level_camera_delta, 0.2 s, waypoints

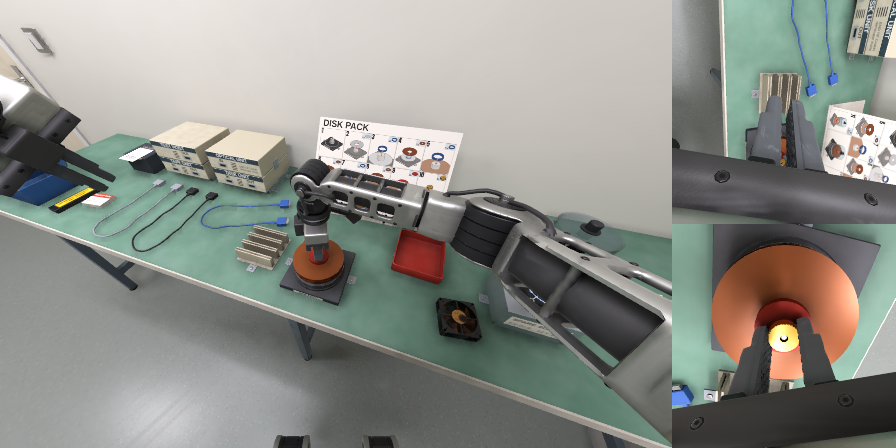R -44 444 340, 0 100 0, 11 0 -99, 23. L -351 190 278, 0 88 48, 41 -44 80, 6. Base. Head 0 46. Camera 534, 0 72 70, 100 0 0

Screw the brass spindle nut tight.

R501500500500535499477 L500500500500500500502 B500500500
